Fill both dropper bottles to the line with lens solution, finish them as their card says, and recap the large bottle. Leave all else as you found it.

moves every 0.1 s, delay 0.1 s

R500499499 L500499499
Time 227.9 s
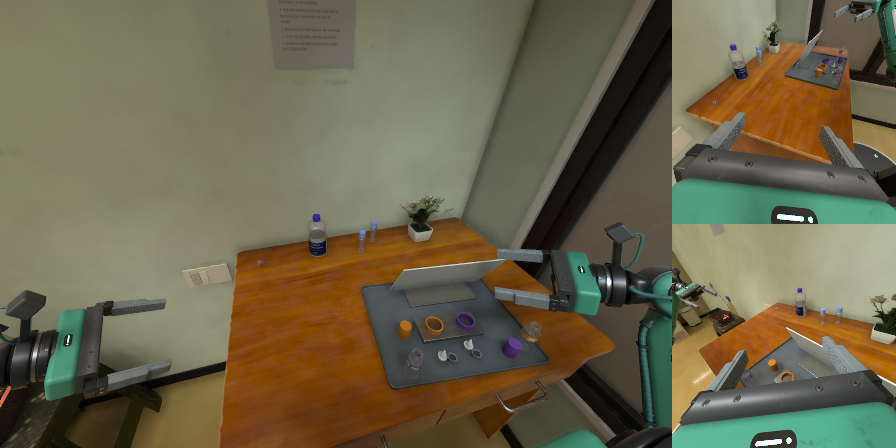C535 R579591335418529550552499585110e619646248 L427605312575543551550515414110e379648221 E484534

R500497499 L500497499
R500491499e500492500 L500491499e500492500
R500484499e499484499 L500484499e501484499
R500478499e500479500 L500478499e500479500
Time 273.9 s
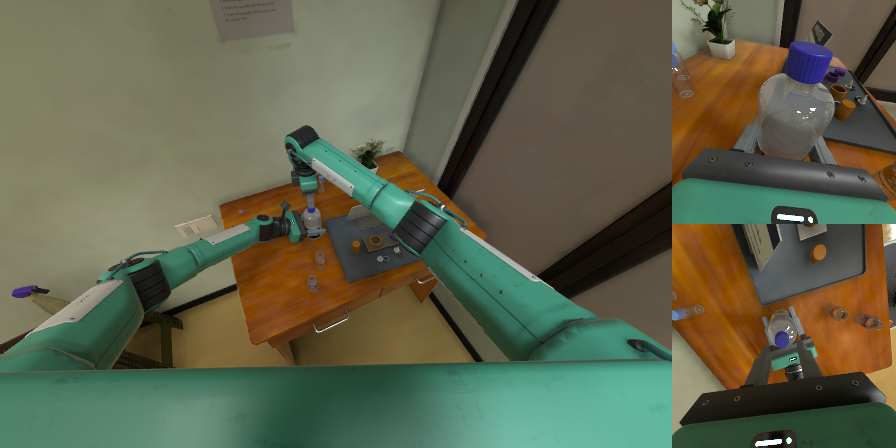C553 R482655388500600500517499402030e545604320 L487690389586537535538500407060e399622300 E499552

R501515500500500500500
R500511498
R501507498500500500470
R502508498
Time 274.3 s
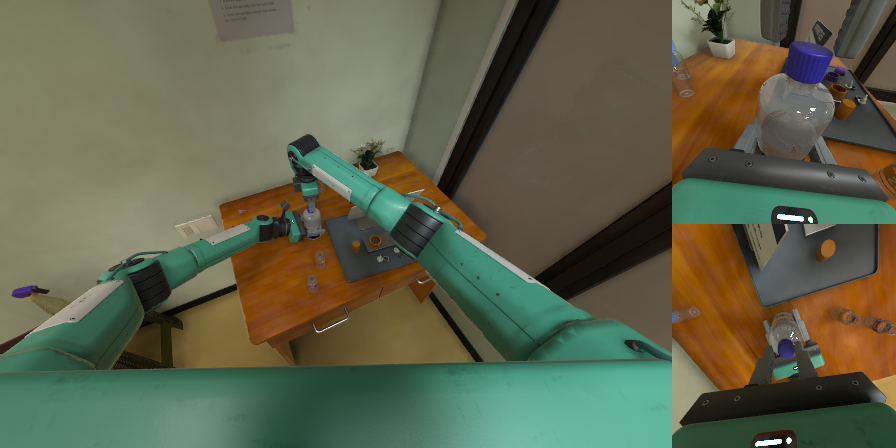C553 R482660389500600500517500402030e544605320 L487690389586537535538500407060e399623300 E499552

hold
hold
R502506499500488500500
R502506499500475500500
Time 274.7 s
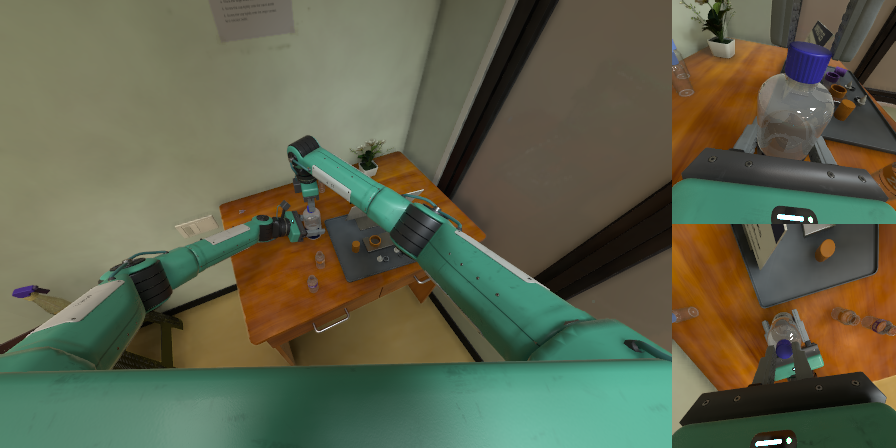C553 R482661389501600500518499402024e544605320 L487690389586537535538499408060e399623301 E499552

R502506499500461500500
R502506499500451500500
R502506499500446500500
R503506499499445500500
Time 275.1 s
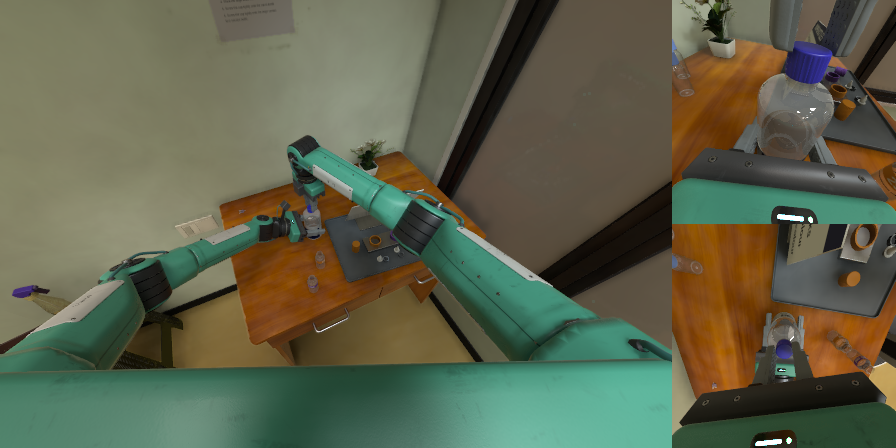C553 R482661390500600500566500425024e546603322 L487690389586537535538499408060e399623301 E499552

R503506498499445500500e499498501
R503506498500445500500
R503506498500444500500
R504506498499444499500
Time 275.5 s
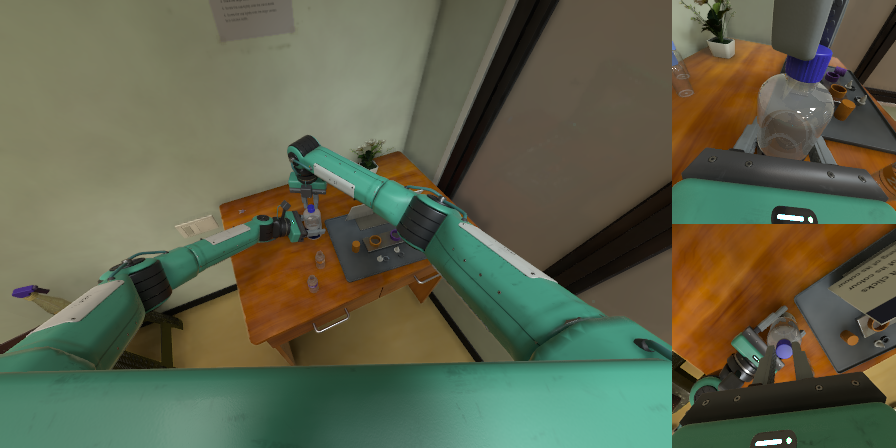C553 R482660390500600501600500499024e547601323 L487690389586537535538499407060e399623301 E499552

R504506498499445499500
R504506498500445499500
R504507499500445499500
R504507499499445499500
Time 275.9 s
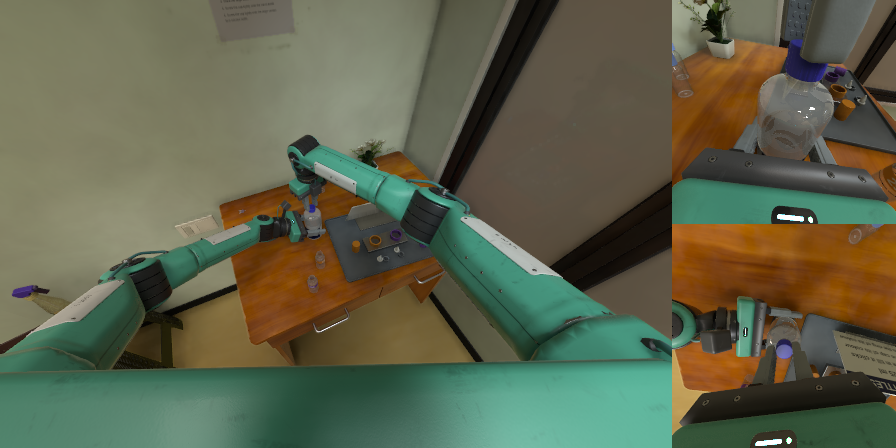C553 R482660389499600501567500574024e549597325 L488690389586537535538499407060e400622301 E499552

R505507499500445499500e498499500
R505507499500445500500e499501500
R505507499500445500500e499499501
R504507500500444500500e497498501
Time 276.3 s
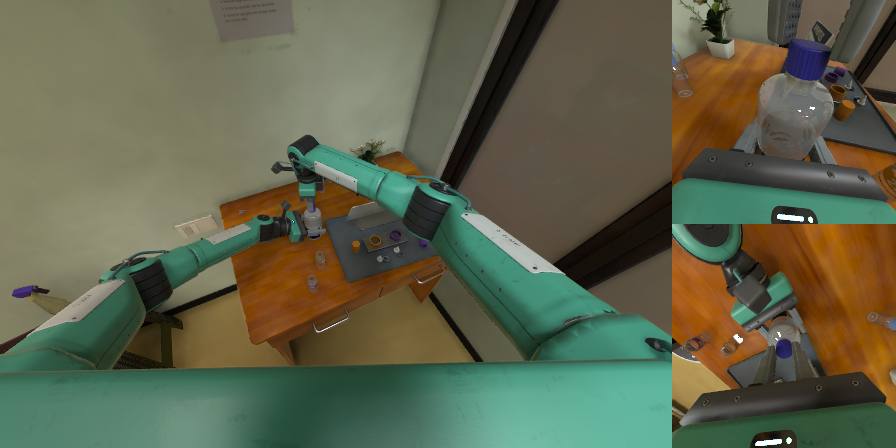C553 R482660389499600500480500598024e549595326 L488690389586537535538499407060e400622301 E499552

R504507500500444499500
R504507500500445499500
R504507500500445500500
R503507500499445500500
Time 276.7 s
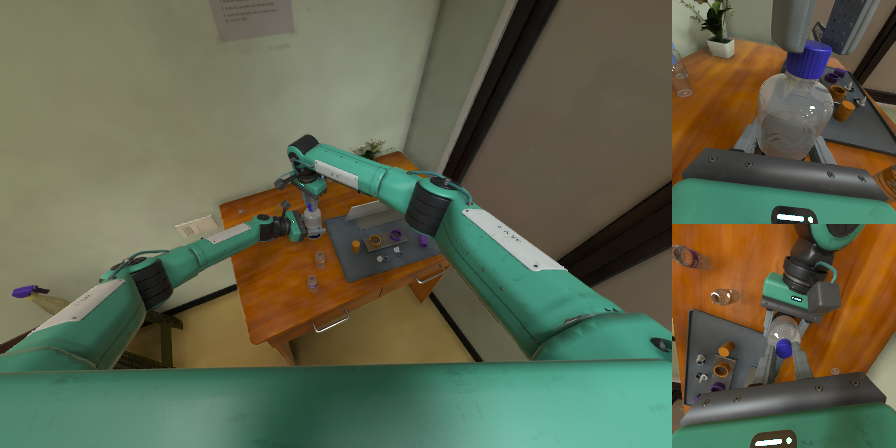C553 R482660389499600500414499550024e550592327 L488690389586537534538498407060e400622302 E499552

R503507499500445499500
R503507499500447499500
R503507500500456499500
R503507500500468499500
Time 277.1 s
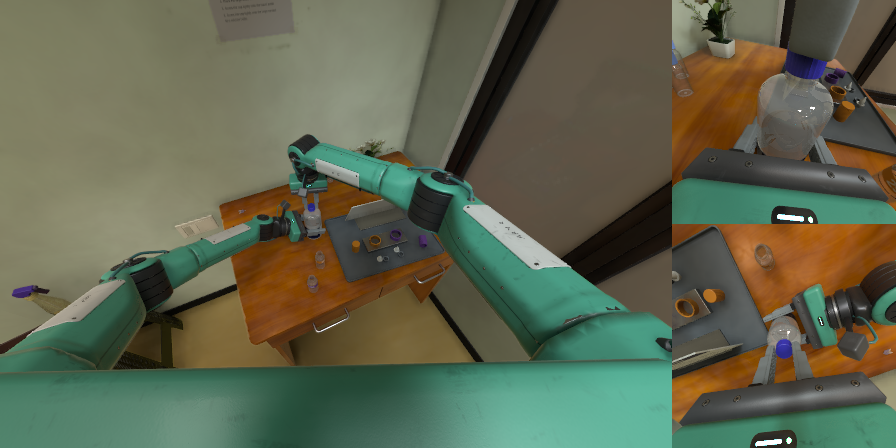C553 R482660389499600499404499473024e550590328 L487690390586537535538498408060e400623301 E499552

R503507500500483499500
R503507500500494499512
hold
hold
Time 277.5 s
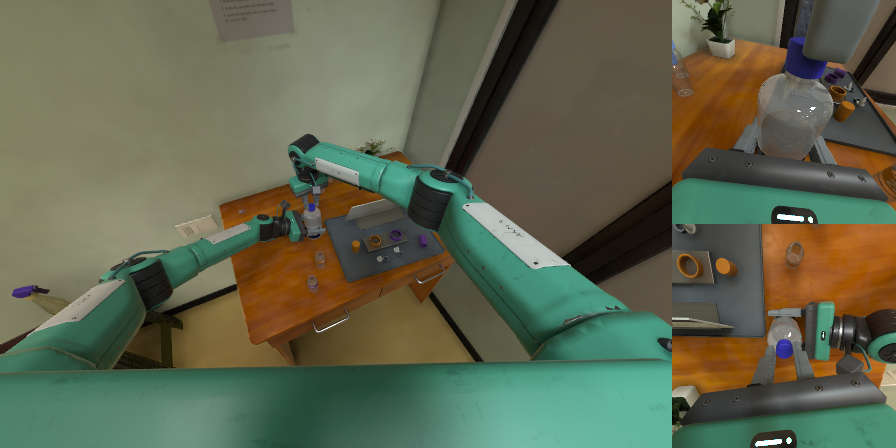C553 R483661389500600499412499453036e549590327 L488689389586537535538499407060e399622301 E499552

hold
R501497498501502500500
R501498498501512500500
R501499498500524500500e496505497
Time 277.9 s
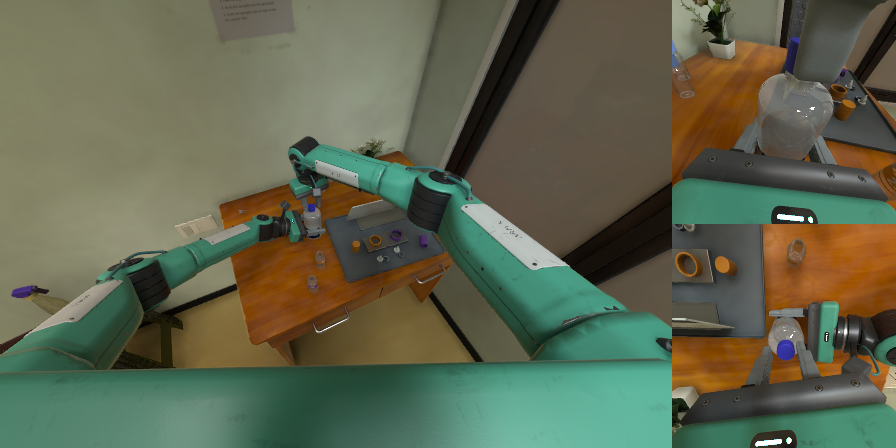C553 R483662389500600499411500454036e550590327 L487689389586537535538500407060e399622300 E499552

R501499499500538500500
R501499499501549500500
R501499498501554500500
R501499498501555500500
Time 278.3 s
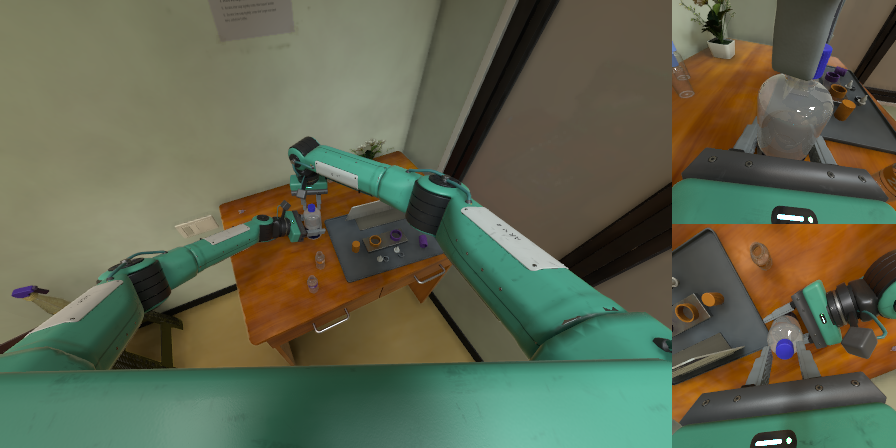C553 R483662389500600500401500517036e550592326 L487689389586537535538500407060e399622300 E499552

R501499498500555500500
R501499499500554500500e495507496
R501499499501554500500
R501499498501555500500
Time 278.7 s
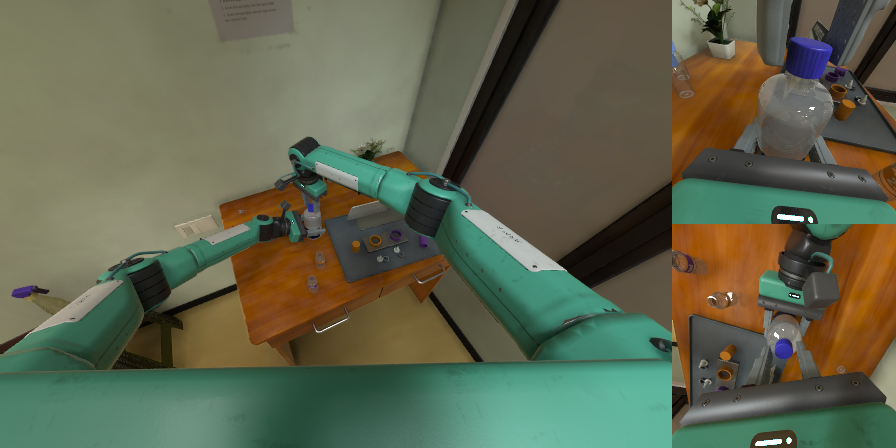C553 R483662389500600499438500578036e549594325 L487689389586537535538500407060e399622300 E499552

R501498499501555500500
R501499499501555500500
R501499498501555500500
R501499498500555500500
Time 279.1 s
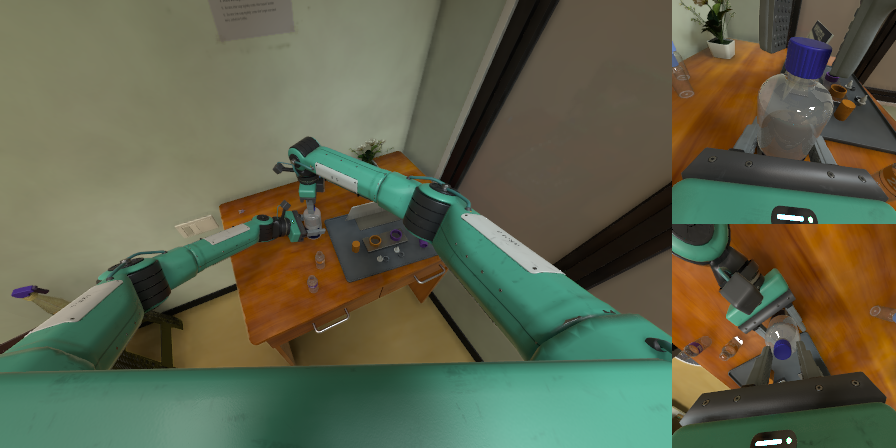C553 R482662389500600500527500596036e549597324 L487689389586537535538500407060e399622300 E499552

R501498499500555500500e493507495
R501499499501554500500
R501499498501554500500
R501498499501555500500
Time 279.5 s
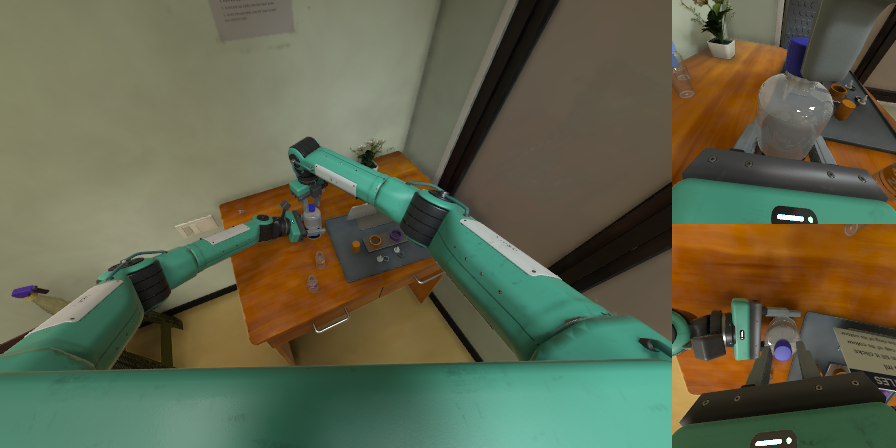C553 R483662389500600500584500553036e548599323 L487689389586537535538500407060e399622300 E499552

R501499499500555500500
R501499498500555500494
R501499498501554499500
R501498499501554499500e491506495
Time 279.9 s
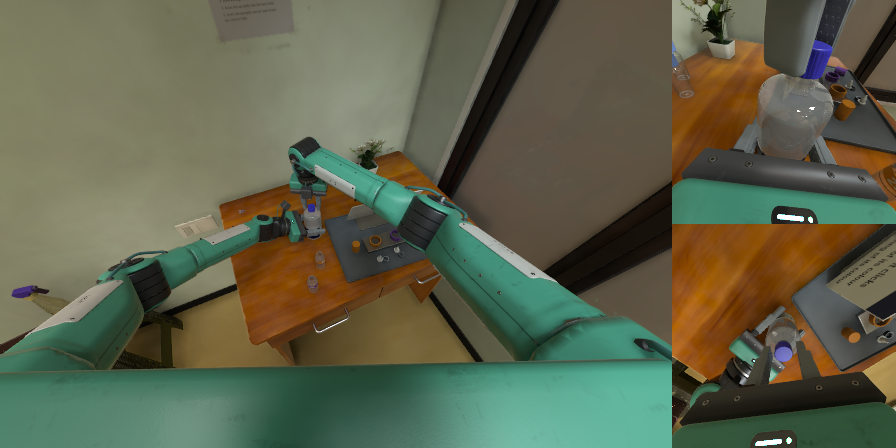C553 R483662389500600500593500463030e547602322 L487689389586537535538500407060e399622300 E499552

R501499498500555500500
R501499498500553500500
R501498499501543500500
R501499499501531500470
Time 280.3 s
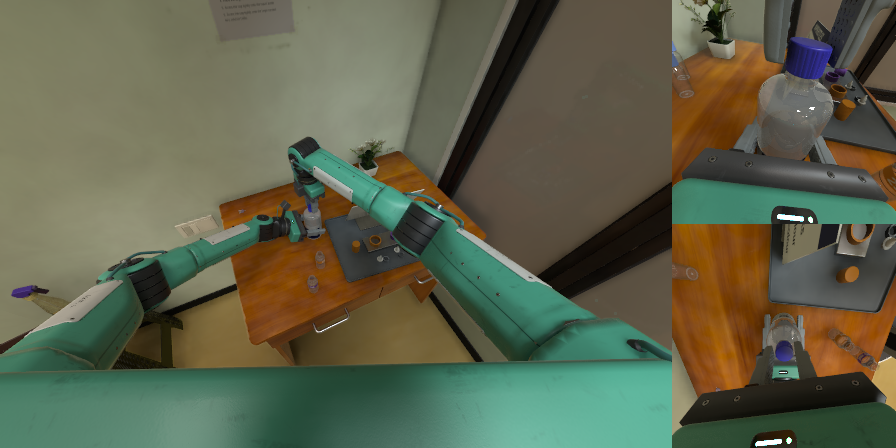C553 R483662389501600500545499411030e545604320 L487689389586537535538500407060e399622300 E499552

R501499498500517500500
hold
hold
R501499499
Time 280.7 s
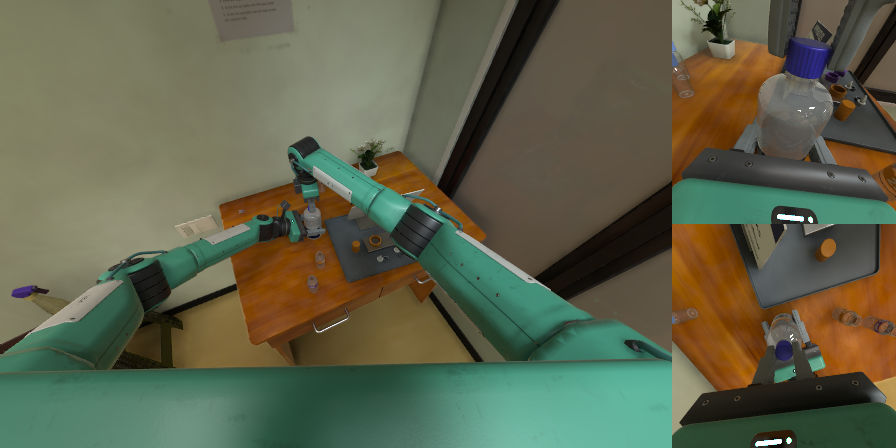C553 R483662389501600500517500401025e545605320 L487689389586537535538499407060e399622300 E499552

hold
hold
R501499499500488500500
R501499499500475500500
